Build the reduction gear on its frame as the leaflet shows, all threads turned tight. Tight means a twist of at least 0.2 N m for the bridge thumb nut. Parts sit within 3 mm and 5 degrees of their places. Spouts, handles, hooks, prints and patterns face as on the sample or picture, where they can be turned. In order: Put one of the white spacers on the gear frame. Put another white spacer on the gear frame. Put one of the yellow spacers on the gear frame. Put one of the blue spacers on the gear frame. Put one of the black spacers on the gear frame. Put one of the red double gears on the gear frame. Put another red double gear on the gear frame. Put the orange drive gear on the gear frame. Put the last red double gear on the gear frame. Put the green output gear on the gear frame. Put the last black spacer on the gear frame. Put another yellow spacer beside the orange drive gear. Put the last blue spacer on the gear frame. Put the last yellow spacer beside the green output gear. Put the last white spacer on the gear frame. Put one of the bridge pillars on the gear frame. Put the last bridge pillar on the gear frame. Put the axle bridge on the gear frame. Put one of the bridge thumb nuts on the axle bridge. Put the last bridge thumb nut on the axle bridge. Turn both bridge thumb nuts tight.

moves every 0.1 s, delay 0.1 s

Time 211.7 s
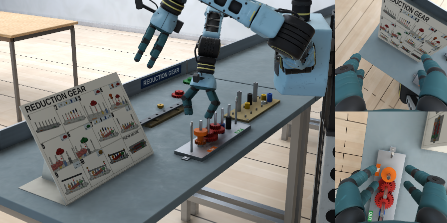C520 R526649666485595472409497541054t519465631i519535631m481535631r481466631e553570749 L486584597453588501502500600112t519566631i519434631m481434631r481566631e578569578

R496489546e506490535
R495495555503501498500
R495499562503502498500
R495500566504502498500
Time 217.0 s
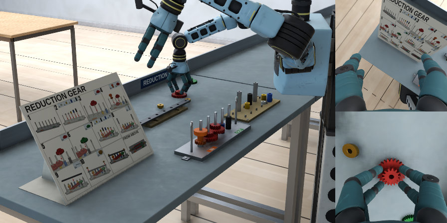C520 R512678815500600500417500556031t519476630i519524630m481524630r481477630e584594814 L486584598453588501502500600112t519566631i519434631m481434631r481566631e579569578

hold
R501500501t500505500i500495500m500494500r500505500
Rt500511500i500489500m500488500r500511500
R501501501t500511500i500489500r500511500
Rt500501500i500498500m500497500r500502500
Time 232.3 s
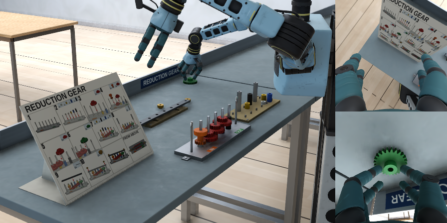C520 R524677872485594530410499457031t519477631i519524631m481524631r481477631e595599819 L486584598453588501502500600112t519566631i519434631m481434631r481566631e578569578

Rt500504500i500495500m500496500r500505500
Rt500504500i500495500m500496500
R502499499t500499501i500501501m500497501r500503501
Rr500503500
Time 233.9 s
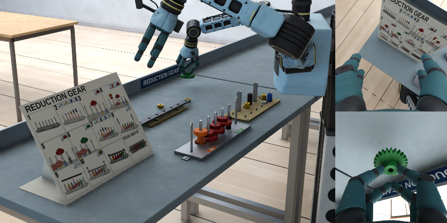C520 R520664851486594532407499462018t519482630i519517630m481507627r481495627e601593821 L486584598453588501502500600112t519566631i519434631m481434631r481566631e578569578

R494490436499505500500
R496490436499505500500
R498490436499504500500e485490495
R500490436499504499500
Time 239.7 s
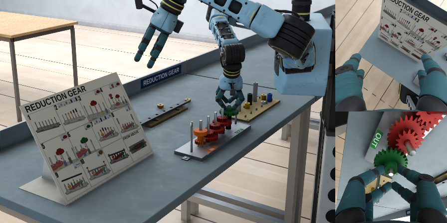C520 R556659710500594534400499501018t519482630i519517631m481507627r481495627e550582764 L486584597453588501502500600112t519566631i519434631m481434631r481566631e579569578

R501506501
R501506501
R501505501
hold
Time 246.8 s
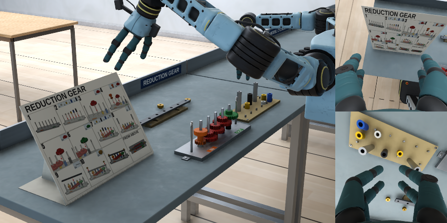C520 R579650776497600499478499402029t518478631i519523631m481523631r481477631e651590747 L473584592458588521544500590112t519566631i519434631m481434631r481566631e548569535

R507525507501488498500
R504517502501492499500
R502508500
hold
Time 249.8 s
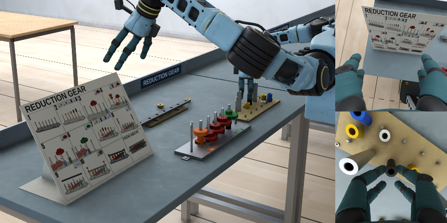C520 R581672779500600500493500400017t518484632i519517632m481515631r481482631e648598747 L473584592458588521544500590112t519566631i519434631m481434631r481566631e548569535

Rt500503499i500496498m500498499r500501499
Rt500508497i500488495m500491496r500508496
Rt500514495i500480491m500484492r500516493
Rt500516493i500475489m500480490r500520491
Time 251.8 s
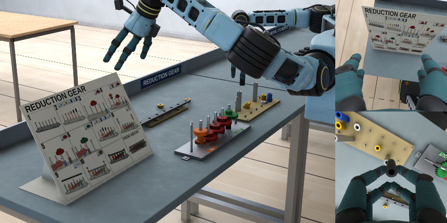C520 R568643752500600500487500401013t518486630i519516631m481504628r481493627e645587745 L473584592458588521544500590112t519566631i519434631m481434631r481566631e548569535

R473496444
R473496444500502500500
R473496444499502500500
R474497444499503500500
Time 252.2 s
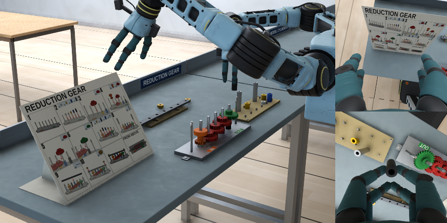C520 R557642732501600501484501401013t518486630i519516631m481504628r481493627e635584742 L473584592458588521544500590112t519566631i519434631m481434631r481566631e548569535

R474497444e464495481
R474496444499502501500
R473496444500502501500
R473496444499503501500
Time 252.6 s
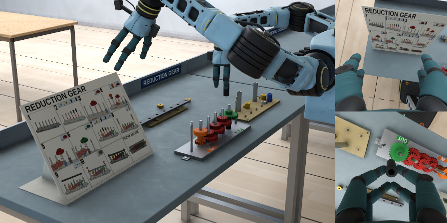C520 R548641712501600500481501402013t518486630i519516631m481504628r481493627e622582736 L473584592458588521544500590112t519566631i519434631m481434631r481566631e549569535

R473497444e463498468
R474497445499503501500e464498465
R474498446e466499462
R477501452500502501500
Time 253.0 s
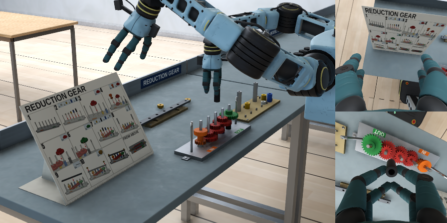C520 R537640692501600500478500403013t518486630i519516631m481504628r481493627e609582725 L473584592458588521544500590112t519566631i519434631m481434631r481566631e549569535

R481506459500502501500
R487513471
R492517481
R497514491
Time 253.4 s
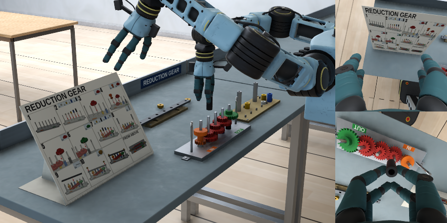C520 R531643678501600500476500403013t518486630i519516631m481504628r481493627e599583713 L473584592458588521544500590112t519566631i519434631m481434631r481566631e549569535

hold
hold
hold
hold
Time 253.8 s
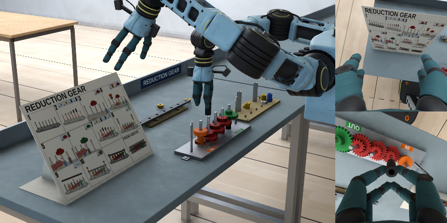C520 R530646676500600500476500403013t518486630i519516631m481504628r481493627e598585711 L473584592458588521544500590112t519566631i519434631m481434631r481566631e549569535

hold
R502499501
hold
R502499501500501500500
R502499501
hold
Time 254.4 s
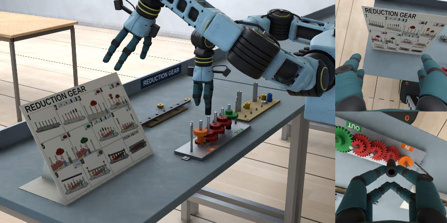C520 R530646677500600500475500403013t518486630i519516631m481504628r481493627e598585712 L473584592458588521544500590112t519566631i519434631m481434631r481566631e549569535

hold
R502501501499500500500
R503503501498500500500
R503506501
R502509501
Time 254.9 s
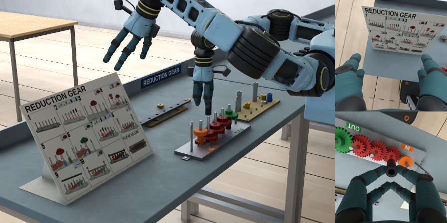C520 R530646677501600499475499403013t518486630i519516631m481504628r481493627e598586712 L473584592458588521544500590112t519566631i519434631m481434631r481566631e549569535

R501515500
R501521500
R502528500e497512498
R502532500e498512498
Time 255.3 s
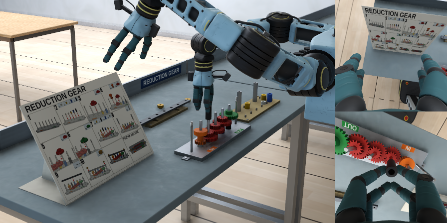C520 R530651677501600498475499403013t518486630i519516631m481504628r481493627e598588712 L473584592458588521544500590112t519566631i519434631m481434631r481566631e549569535

R502528500
R502520500t500514494i500475488
R502510500
R502504501
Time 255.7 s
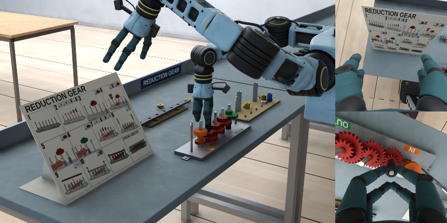C520 R530661677501600498475499403013t518486630i519516631m481504628r481493627e597592712 L473584592458588521544500590112t519566631i519434631m481434631r481566631e549569535

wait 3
R501499500t500507498i500487495m500494497r500506497
Rt500499500i500500501m500499500r500499500
Rt500498500i500502500m500502500r500498500
Rt500496500i500504500m500504500r500496500
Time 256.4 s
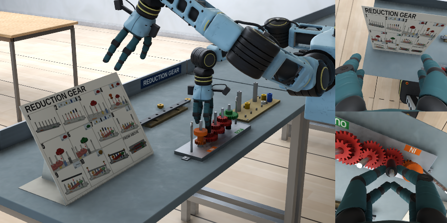C520 R530662677501600498475498403016t518484631i519517632m481505628r481492628e597593712 L473584592458588521544500590112t519566631i519434631m481434631r481566631e549569535

Rt500493500i500507499m500512501r500492501
R502497500t500493500m500513502r500490502
R502488500t500496500i500503499m500512502r500491502
R502476501t500499500i500501500m500508502r500493502
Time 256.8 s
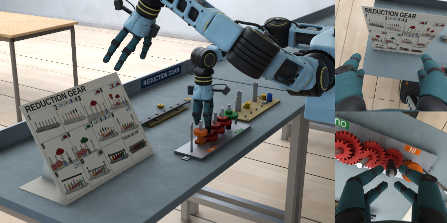C520 R530662677501600498475499403029t518477631i519523631m481516629r481484629e597593712 L473584592458588521544500590112t519566631i519434631m481434631r481566631e549569535

R503464503500502500500
R505458507500505500500m500503501r500497501
R508463514500508500500
R512473522500510500500e513483515
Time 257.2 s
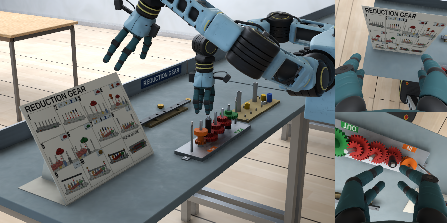C520 R531650678500600498471499404030t518477631i519523631m481521631r481479631e599588713 L473584592458588521544500590112t519566631i519434631m481434631r481566631e549569535

R518483533500512499500
R524490543500514499500
R528495551500516499500
R530498555500517500500
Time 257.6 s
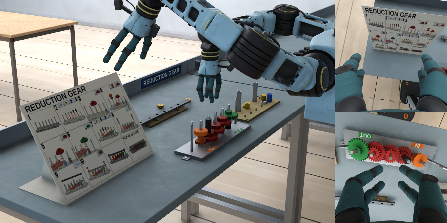C520 R537644690500600498457499410030t518477631i519523631m481522631r481478631e605583721 L473585592458588521544500590112t519566631i519434631m481434631r481566631e549569535

R531500556500518500500e535498531
R531500556500518500500e537498528
R531500555500518499500e536499524
R531500555501518499500e536501521
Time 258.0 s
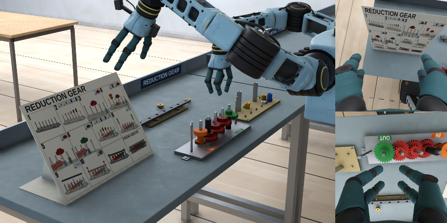C520 R547644710499600498438498421030t518477631i519523631m481522631r481478631e619582734 L473584592458588521544500590112t519566631i519434631m481434631r481566631e549569535

R531501555501518499500e535501518
R531501555501518499500
R532500555500518499500
R532500555500518500500
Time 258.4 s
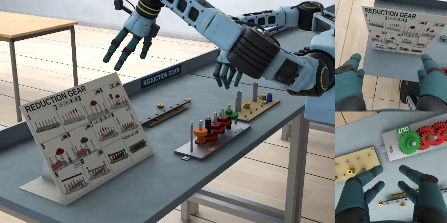C520 R558644730500600499422499437030t518477631i519523631m481522631r481478631e632583741 L473584592458588521544500590112t519566631i519434631m481434631r481566631e549569535

R532500555501518500500
R531501555501518500500e527503507
R531501554501517499500e523503505
R530503552501517499500e521502503
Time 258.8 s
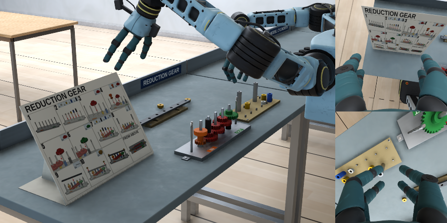C520 R569644750499600499410499456030t518477631i519523631m481522631r481478631e645585745 L473584592458588521544500590112t519566631i519434631m481434631r481566631e548569535

R527508544501515499500
R522514536501514500500
R517526528501513500500
R514536522501514500500
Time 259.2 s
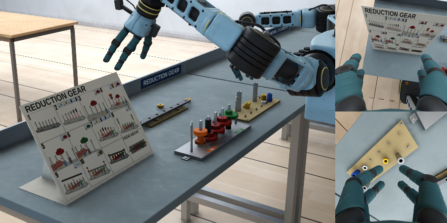C520 R577648765500600499404499473030t518477631i519523631m481522631r481478631e651586746 L473584592458588521544500590112t519566631i519434631m481434631r481566631e549569535

R511539515501513500500
R507535508500511500500
R504522503500507500500
R502510500
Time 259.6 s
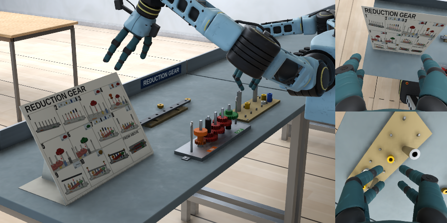C520 R581661771500600499401500488030t518477631i519523631m481522631r481478631e653591747 L473584592458588521544500590112t519566631i519434631m481434631r481566631e549569535

hold
hold
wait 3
R500499499
hold
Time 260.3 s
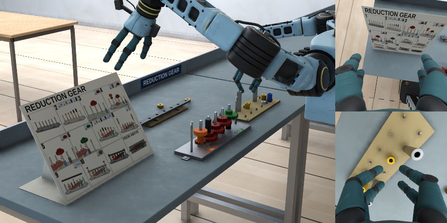C520 R581662771500600499401500490030t518477631i519523631m481522631r481478631e652592747 L473584592458588521544500590112t519566631i519434631m481434631r481566631e549569535

hold
R501500499
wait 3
R502510500
R502521500501500500500
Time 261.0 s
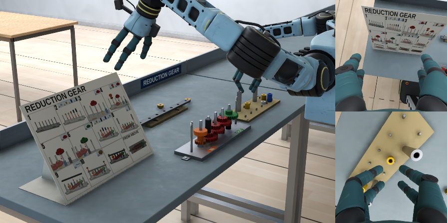C520 R581662770500600499401500490030t518477631i519523631m481522631r481478631e652592747 L473584592458588521544500590112t519566631i519434631m481434631r481566631e549569535

R502530500e493508500
R501532500e491509500
R501528500e493507499
R501521500
